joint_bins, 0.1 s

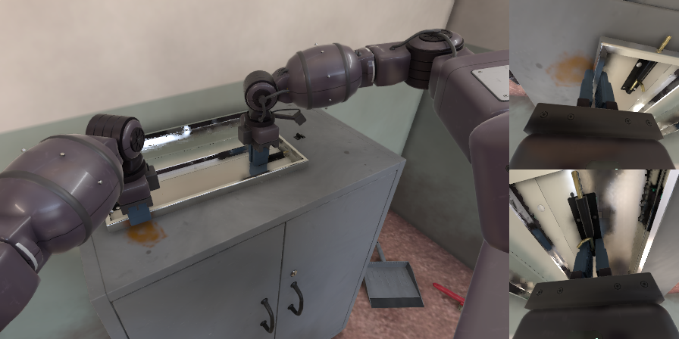R joints 100 77 -80 99 -86 78 157, 701 -303 15, 1 0 -100, -92 38 -1, 9. L joints 104 35 -68 74 83 -91 -51, 753 1 21, 0 0 -100, 92 -38 0, 8. Torso joints 136. Camera 306 199 460, 50 -62 -60, -77 -63 1

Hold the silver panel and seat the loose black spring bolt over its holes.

127 130 128 129 128 127 127 0 128 128 128 128 128 128 128 0 128
